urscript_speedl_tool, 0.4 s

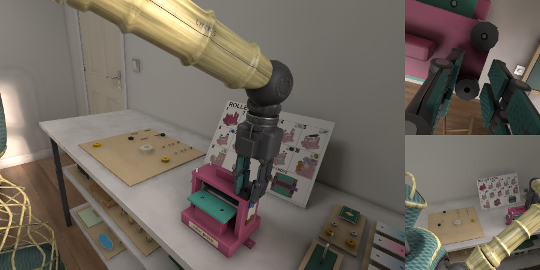R 127 272 413, 0 100 0, 74 0 -68, 31. Base. Camera 442, 2 35 94, 100 -7 0

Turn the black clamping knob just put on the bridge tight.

speedl(in_tool([-0.031, -0.024, -0.001, 0.00, 0.00, 0.00]), a=5)
rq_move(187)
set_base([0.000, 0.000, 0.000])
